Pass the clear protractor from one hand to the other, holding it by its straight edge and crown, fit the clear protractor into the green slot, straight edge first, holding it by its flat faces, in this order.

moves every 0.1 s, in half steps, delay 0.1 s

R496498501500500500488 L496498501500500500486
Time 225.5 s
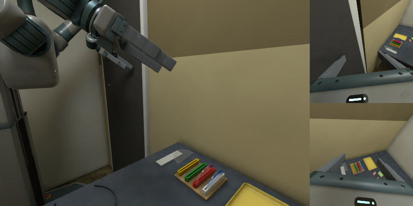C514 R507501343582556512517496402128e396426283 L461499471581558491489500401128e391394529

R501502510504496499500 L500498487501502502500
R509510522508490499487 L506500467500504506484
R520518538515480501500 L517500434502510512500
R528524550522470503488 L523502402502516518486
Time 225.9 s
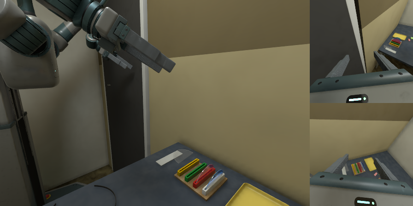C514 R508503346581556517522499402103e397428282 L462499467579560490487500401098e392393526

R533524559525462507500 L528504378501524523500
R533520565528458508487 L529506367500528527485
R534514567526456510500 L530506364499532530500
R533508569523456512488 L528504363497536530500
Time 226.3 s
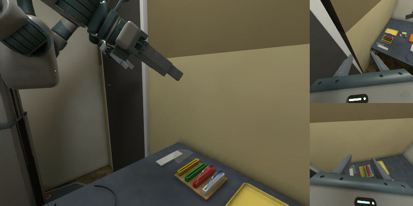C514 R514507355573555541541513410078e405429282 L467500448569570481475499403069e394388509

R532504567519458515500 L527502367495536525500
R531502564514462519500e604444561 L525502374493536519500
R530500560511466522487 L524502385492534515500
R530500560506470525500e603448574 L525504387490534507500
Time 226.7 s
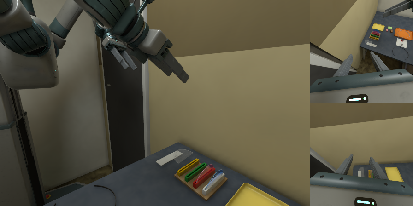C514 R520508365557556560557525422053e419421291 L472501428555577468458492410069e394386491

R528500560501472529488e606452582 L525502389490534501500
R530500562496476535500e610454593 L526506385487534492500
R533500563492482540487e611450609 L530506385486534481500
R534498560489488545500 L530510385485532471500
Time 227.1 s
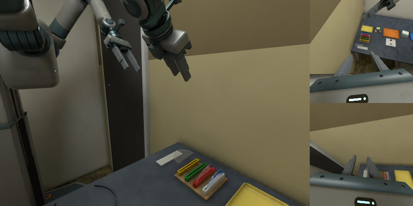C514 R525508373538565566561536430028e435412305 L476502410549575455442489419069e403392487

R534498560486494549488 L533510393487526464500
R533498557486498547500 L532510402488522462500
R530498553486502540500 L528508411490516461500
R525498546489504531500e568488602 L522510426490510470500
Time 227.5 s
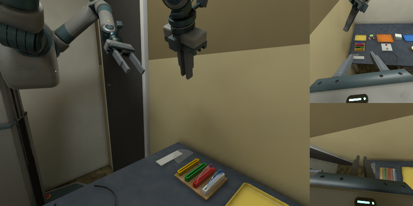C514 R531508382519577561553545428016e451404327 L482505395554563444431496428069e417410494

R521498539492504521500e551502568 L514510439493506479500
R515496529e535510537 L510508459
R507496517497502505500e521510519
R502496508
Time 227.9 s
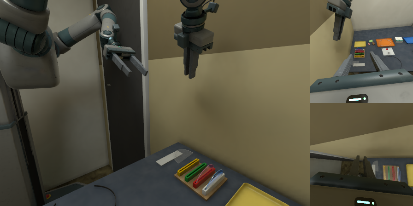C514 R534508387512580558547547425016e456404335 L484506387558556441429500430069e423419493

hold
L496498501
hold
hold
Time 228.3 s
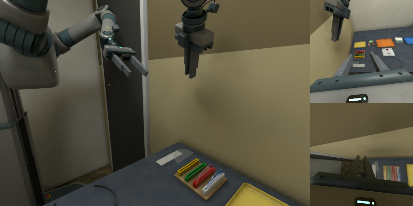C514 R534508388512580558547547425016e457404335 L484506387558556441429500430069e423420493

hold
hold
R494496500 L494496502
L492496502
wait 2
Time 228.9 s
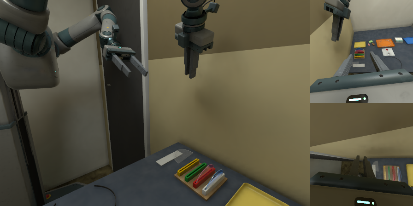C514 R534508387512580558547547425016e456404335 L484506387558556441429500430069e423420493

R496496501
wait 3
R496502501 L496502501
R496510501e506518500 L496510501e503516497
R496520501e506530500 L498522501e503528497
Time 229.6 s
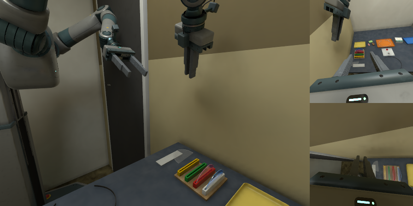C514 R534508387512580558547547425016e456404335 L484507387558556441429500430069e423420494

R496532501e505542503 L498534501e501540497
R496542501e505552503 L498542501e501550497
R496552501e507560502 L496552499e501558497
R496562501e508568499 L496562501e506568498
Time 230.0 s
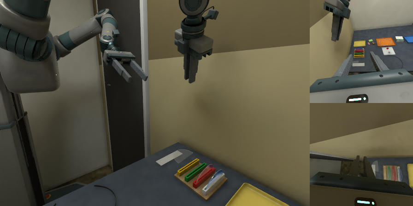C514 R534515387512580558547547425016e456410335 L484513387558556441429500430069e424427494

R496570501e510572499 L496570501e508574498
R498566501e510570499 L496566501e506570498
R498562501e508566499 L498562501e504566499
R498556501e507564502 L496556501e503562497
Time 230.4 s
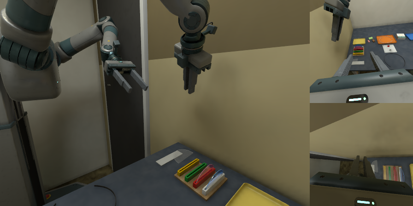C514 R534525387512580558547547425016e457420335 L484524387558556441429500430069e424437494

R496556501e507564502 L496556501e503562497
R496554501e505562503 L496554501e501560497
R496556501e505564503 L496556501e501562497
R496554501e505564503 L498556501e501560496
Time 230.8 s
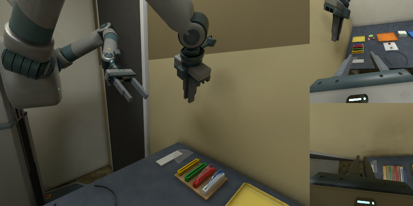C514 R534534387512580558547547425016e457429335 L484532387558556441429500430069e424446494

R496556499e504564501 L496558501e501562497
R496554499e504564501 L496556501e501560496
R496558499e506566500 L496558501e501562497
R498556501e507566502 L498556501e501562497
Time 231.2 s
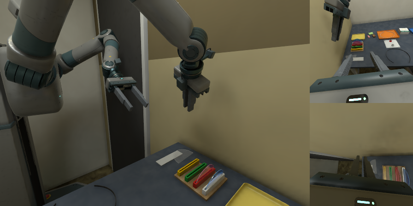C514 R534543387512580558547547425016e457438335 L484542387558556441429500430069e424455494

R498554501e505564503 L498556501e501560497
R498556501e507564502 L498556501e501562497
R496554501e505562503 L496556501e501560497
R496556501e507564502 L496558501e501562497
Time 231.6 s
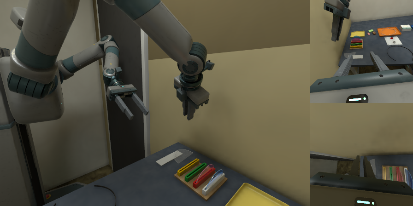C514 R534552387512580558547547425016e457447335 L484551387558556441429500430069e424464494

R496554501e505564503 L496554501e501560497
R498554501e505564503 L498556501e501560497
R498554501e504564501 L498554501e501560497
R498558501e506564500 L498558501e501562497
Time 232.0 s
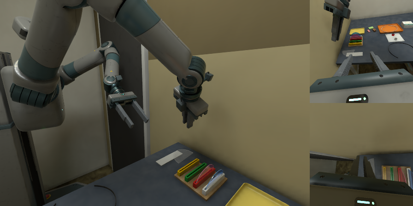C514 R534561387512580558547547425016e457456335 L484559387558556441429500430069e424473494

R496556501e506564500 L496556501e501560497
R496556501e507564502 L496556501e501560497
R496554501e505562503 L496554501e501558497
R496554501e505562503 L498554501e501558497
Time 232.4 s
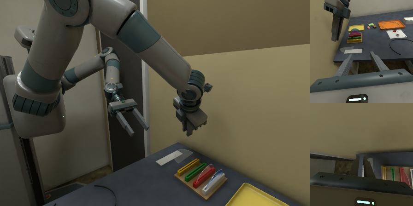C514 R534570387512580558547547425016e457465335 L484568387558556441429500430069e424482494

R498554501e505562503 L498554501e501558497
R498552501e504562501 L498554501e501558497
R498548501e503560503 L496550501e499554496
R498540501e501554504 L496542501e494546496
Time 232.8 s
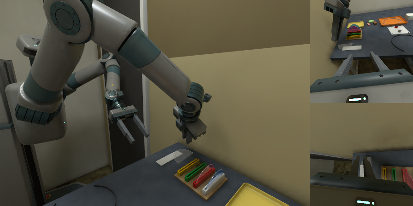C514 R534578387512580558547547425016e457474335 L484577387558556441429500430069e424491494

R496530501e501542504 L496530501e495536497
R496518501e503530503 L498518501e497524497
hold
hold
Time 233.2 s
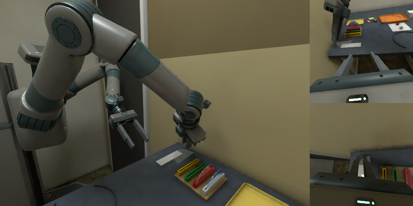C514 R534582387512580558547547425016e456478335 L484581387558556441429500430069e423495494

hold
hold
R501510497e511518488
R503522497e514530477
R503530497
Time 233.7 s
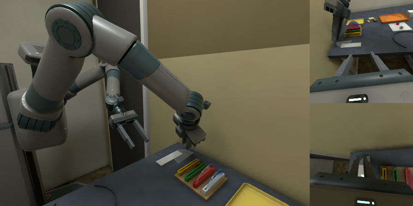C514 R534584387512580558547547425016e457480334 L484581387558556441429500430069e423495493

R501532497
R498524501
R496516501
R493508498
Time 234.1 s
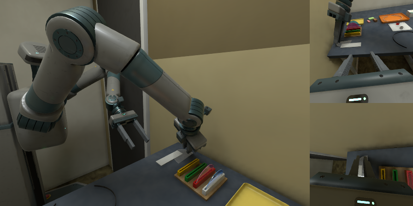C514 R534588387512580558547547425016e458483332 L484581386558556441429500430069e424495493

R487506494
R479506486
R470504478
R456506468
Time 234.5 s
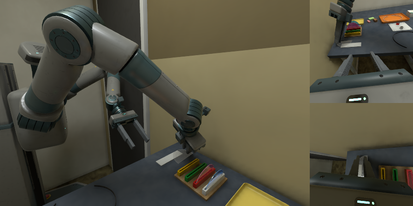C514 R533588386513580558548547425015e457483329 L484581387558556441429500430069e424495494

R447506460
R442506456
R439506452
R437508453
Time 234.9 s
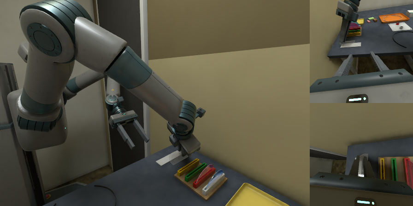C514 R526588380514580559548547425016e451482323 L484581387558556441428500430069e424495493

R437508453e464490472
R437508453e461492470
R439506454e461492470
R445504461e466496473
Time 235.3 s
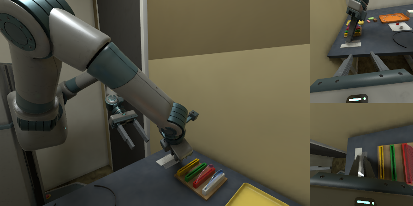C514 R519588374513580558547546425016e446480320 L484581387558556441429500430069e424495493

R457504470e476498478
R471504480e488500487
Re499502496
hold
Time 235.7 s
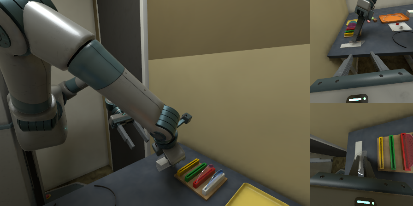C514 R513588369513580558547547425016e440479316 L484581386558556441429500430069e424495493

hold
hold
hold
hold
hold
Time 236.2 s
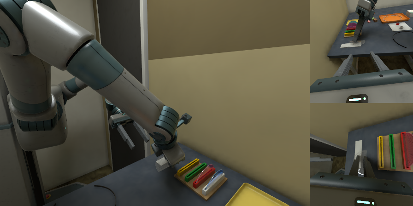C514 R513588369513580558547547425016e440479316 L484581387558556441429500430069e424495493

R494494500
R494488502
R499480515
R503478530
R510484549
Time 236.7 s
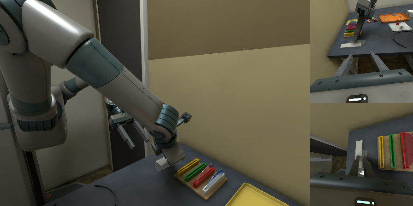C514 R513586370513580558547547425016e440478317 L484581386558556441429500430069e424495493

R511496560
R510506549
R505512530
R500512513
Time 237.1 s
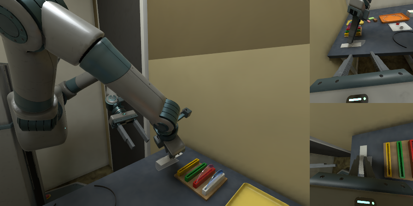C514 R515587378512581558547547425016e443477321 L484581387558556441429500430069e424495494

R497508503
R494508500
R488506495
R479506488
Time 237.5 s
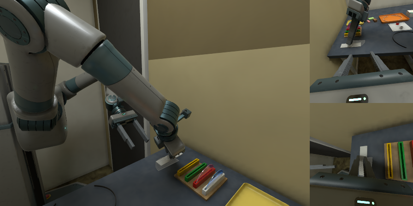C514 R515587378513580558547546425016e443478320 L484581387558556441429500430069e424495493

R468506479e485500486
R455506470e475498481
R446506463e468496479
R442508458e465496476
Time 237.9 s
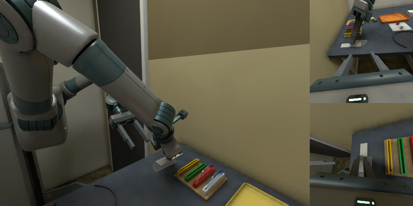C514 R510587374514580558547547425016e439477317 L484581387558556441429500430069e424495493

R439508454e462496474
R437510455e463494476
R435510454e462494479
R435512454e462496479
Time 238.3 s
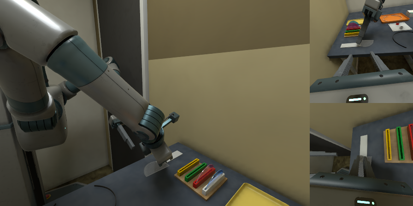C514 R502587368514580559548546425015e432476313 L484581387558556441429500430069e424495493

R435514454e462498479
R435512456e460498479
R437508455e460496481
R437506455e458496482
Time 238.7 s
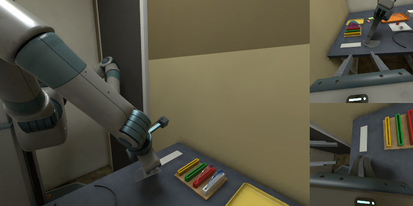C514 R493588361513580558547546425015e424475309 L484581387558556441428500430069e424495493

R438506457e458496482
R448506462e466498486
R457506472e476500491
R471506482e490500495
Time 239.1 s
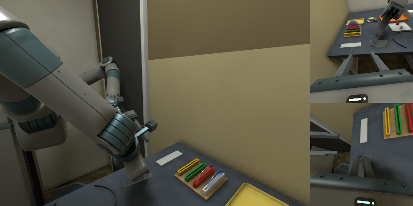C514 R486588355514580558547547425015e417474306 L484581387558556441428500430069e424495493

Re499502498
hold
hold
hold
R492498496
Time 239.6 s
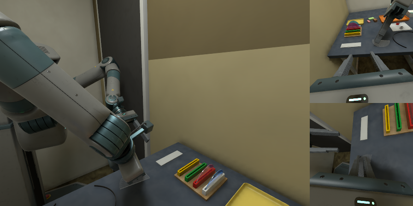C514 R485588354513580559547547425015e416474306 L484581387558556441429500430069e424495493

R492490494497498503500
R488484483486494502500
R485482471473488502500e506454551
R481486460463484501500e506450557
